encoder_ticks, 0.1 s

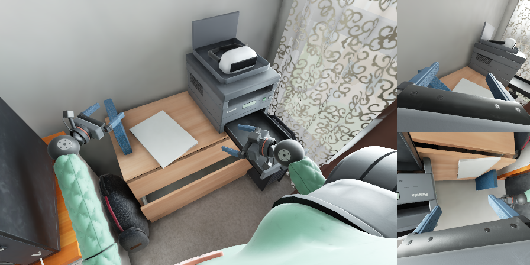R joints -35 21 21 137 63 -42 141, 481 -377 191, 85 39 -36, -44 89 -9, 110. L joints 9 -6 -2 107 60 -59 123, 787 11 245, 61 -79 -7, -79 -61 -2, 110. Torso joints 747. Camera 123 -39 801, 56 -29 -77, -46 -89 0
1647,2289,2292,3603,2760,1567,3651,110,2154,1975,2027,3266,2735,1377,3448,110,747

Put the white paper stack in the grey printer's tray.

1708,2280,2223,3593,2680,1517,3688,110,2154,1975,2027,3266,2735,1376,3448,110,747
